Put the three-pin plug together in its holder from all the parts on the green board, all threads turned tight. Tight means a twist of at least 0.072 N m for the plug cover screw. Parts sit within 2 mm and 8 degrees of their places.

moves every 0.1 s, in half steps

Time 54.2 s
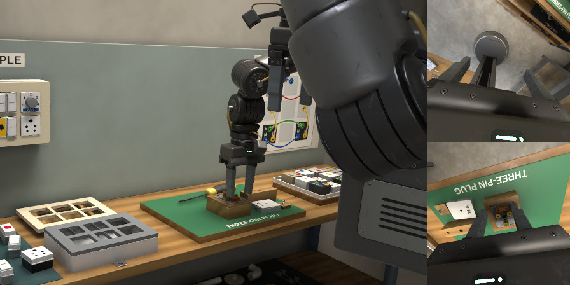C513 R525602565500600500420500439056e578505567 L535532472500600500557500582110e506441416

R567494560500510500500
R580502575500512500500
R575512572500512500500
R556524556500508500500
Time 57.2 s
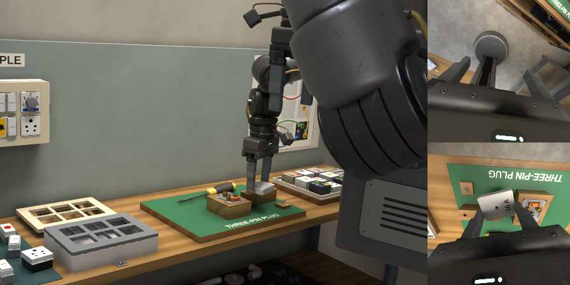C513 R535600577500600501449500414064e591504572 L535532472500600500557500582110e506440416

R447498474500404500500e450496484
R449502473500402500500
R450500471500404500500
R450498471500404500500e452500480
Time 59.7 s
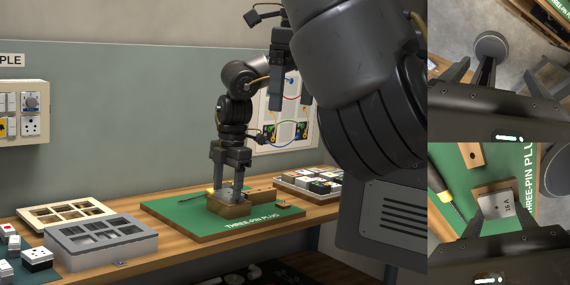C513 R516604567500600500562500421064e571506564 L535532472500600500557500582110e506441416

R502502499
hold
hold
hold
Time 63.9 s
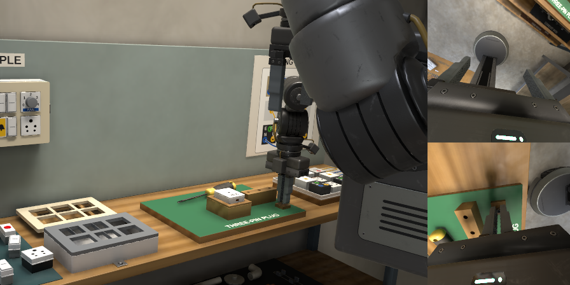C513 R556613586500600500569500428008e608513575 L535532472500600500557500582110e506441415

hold
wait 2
R499484498
R495466496500498500500
R475436488500488500500
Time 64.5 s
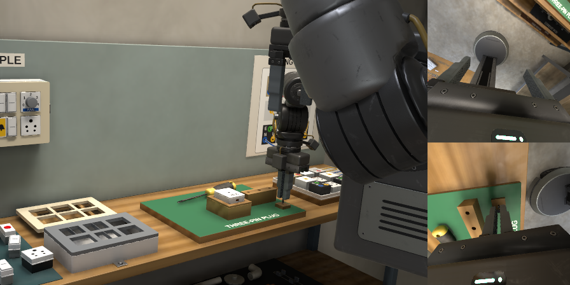C513 R555609585500600500570500428008e608511575 L535532472500600500557500582110e506441415

R449420477500476500500
R415436462500462500500
R393468453502452499500
R381490449502446499500
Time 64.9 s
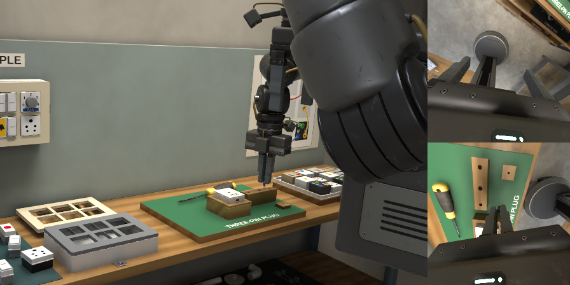C513 R538598578500600500587500450008e596504573 L535532472500600500557500582110e506441415

R384498450500448500500
R399500454500454500500
R423500464500464500500
R453502479500478500500
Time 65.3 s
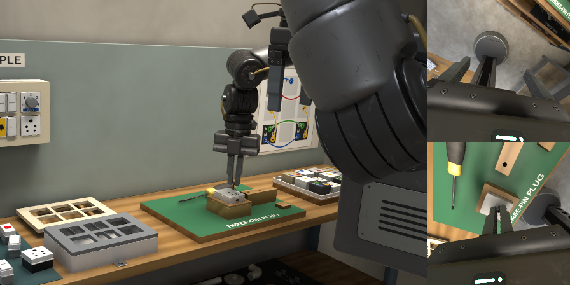C513 R519598569500600500598500478008e576503566 L535532472500600500557500582110e506441415

R480504492
R497504500
hold
hold
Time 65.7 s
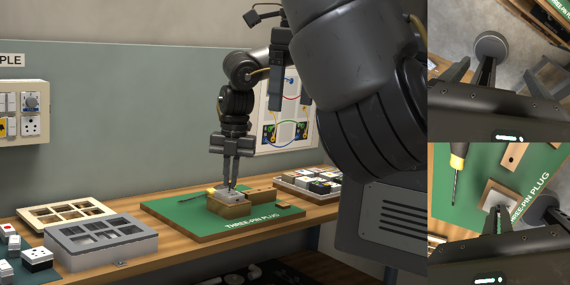C513 R518599569500600500598500480008e574504565 L535532472500600500557500582110e506441415

hold
hold
R500502500
hold
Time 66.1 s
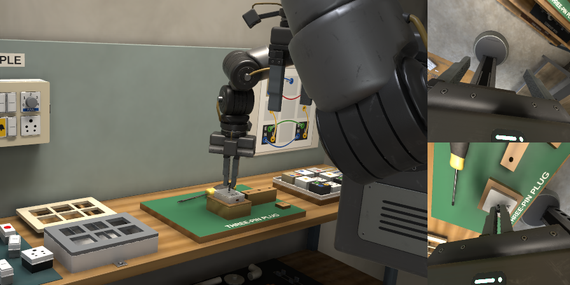C513 R518599569500600500598500479008e574504565 L535532472500600500557500582110e506441415

R501506502
R500510500
R500512500
R499512498
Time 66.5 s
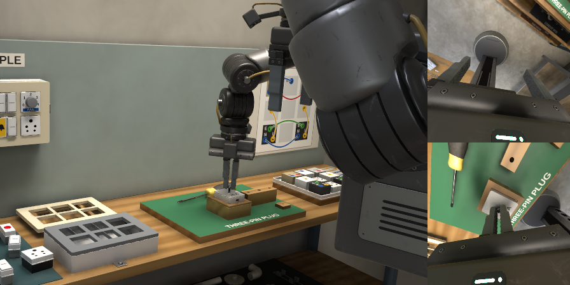C513 R518601569500600500598500479008e573505565 L535532472500600500557500582110e506441415

R500512500
R500512500
R500510500
hold
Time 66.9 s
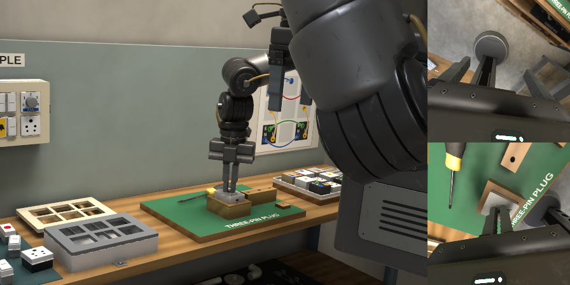C513 R518603569500600500598500479008e573506565 L535532472500600500557500582110e506441415

hold
hold
R500502500500546500500e501502502
R500502500501594502500
R500502500501618502500
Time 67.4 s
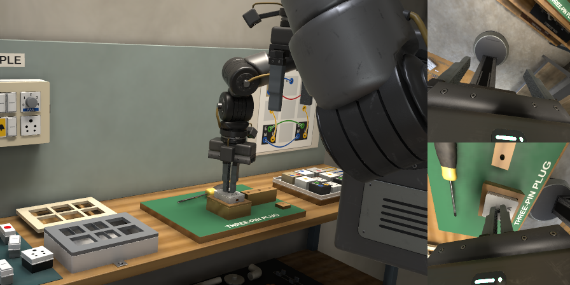C513 R518603569500600500587500451008e573507565 L535532472500600500557500582110e506440416

R500502500498620501500
R500502500498622501500
R500502500500622500500e501512502
R500502500500624500500
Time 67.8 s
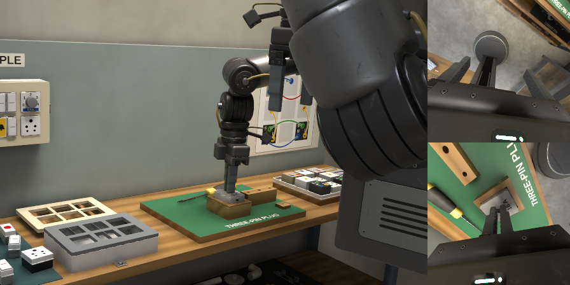C513 R518603569500600500522500402008e575511566 L535532472500600500557500582110e506441416

R500502500500622500500e500498500
R500502500500622500500
R500502500500620500500e500498500
R500502500500622500500e500498500
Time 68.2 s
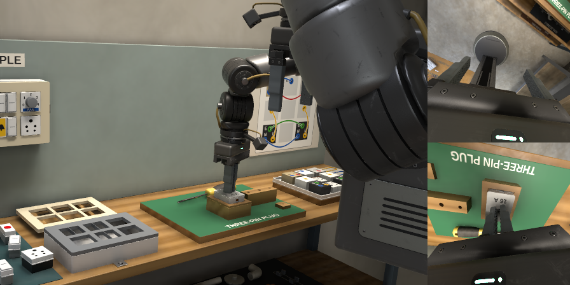C513 R518603569500600500442500419008e575512566 L535532472500600500557500582110e506441416

R500502500500622500500e500496500
R500502500500622500500e500500500
R500502500500622500500e500498500
R500502500500622500500e500498500
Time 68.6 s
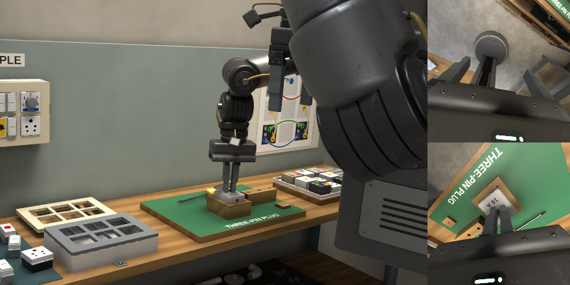C513 R518603569500600500400500490008e574511566 L535532472500600500557500582110e506441416

R500502500498622501500e500502500
R500502500498622501500e500504500
R500502500500622500500e500500500
R500502500500622500500e500500500
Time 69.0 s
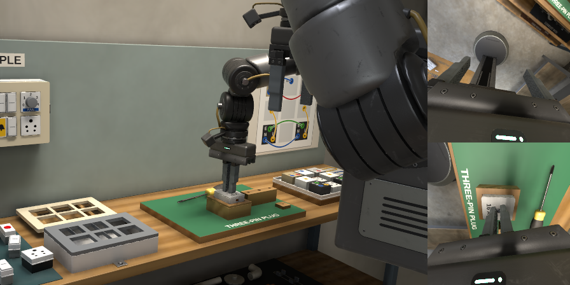C513 R518603569500600500426500567008e574511566 L535532472500600500557500582110e506441416

R500502500500622500500
R500502500500622500500e500500500
R500502500500622500500
R500502500500622500500e500496500
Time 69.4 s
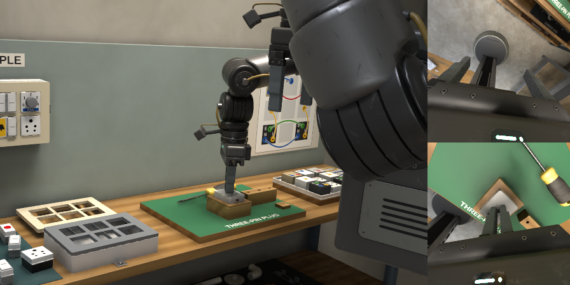C513 R518603569500600501501499600008e574512566 L535532472500600500557500582110e506441416

R500502500498622501500
R500502500498622501500e500496500
R500502500498614501500
R500502500500576500500
